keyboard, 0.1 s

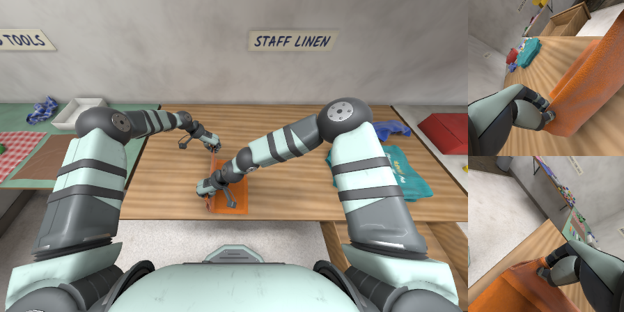R -99 594 223, 0 100 0, -100 0 2, 1, tips 12 36 102, 13 50 105, 3 50 105, -10 44 102. L -96 594 441, 0 100 1, -100 0 2, 1, tips 13 -37 102, 15 -51 105, 3 -49 105, -11 -44 102. Base. Head 0 55. Camera 1518, 0 82 57, 100 0 0

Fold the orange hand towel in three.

R> d6 f3 x1 L> d8 f3 x1
